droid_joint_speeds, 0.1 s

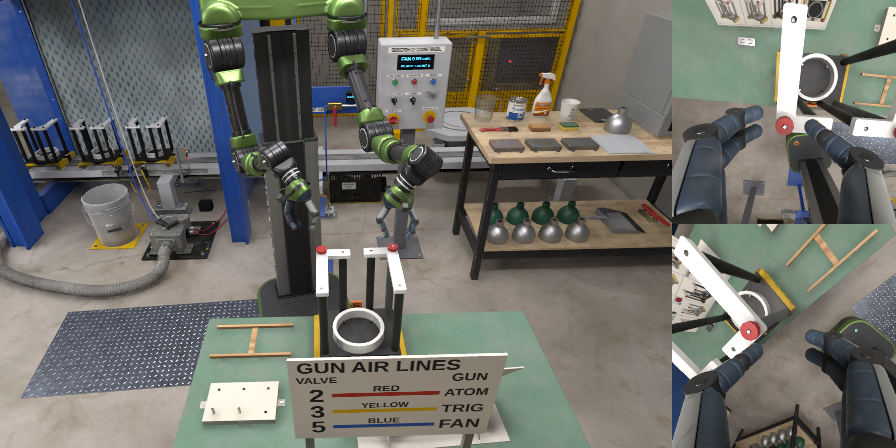R joints -15 11 110 17 -71 153, 597 -48 399, 24 6 -97, -72 -66 -22, 46, tips 0 -32 145, 12 31 147, -12 31 147. L joints 7 44 63 43 -108 81, 727 217 413, 15 -4 -99, -20 -98 1, 46, tips 0 32 145, 12 -31 146, -12 -31 146. Torso joints 835. Base. Camera 1797 -203 1221, -81 17 -56, 22 97 -2

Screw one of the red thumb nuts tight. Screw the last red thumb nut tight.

[0.15, -0.34, 0.31, 0.26, 0.14, -0.32, 0.64, 0.000, 0.000, 0.000, 0.000, 0.000, 0.000, 0.000, 0.000, 0.000, 0.15, -0.90, 1.38, 0.03, 0.24, 0.44, 0.64, 0.000, 0.000, 0.000, 0.000, 0.000, 0.000, 0.000, 0.000, 0.000, 0.000, 0.000, 0.000, 0.00]
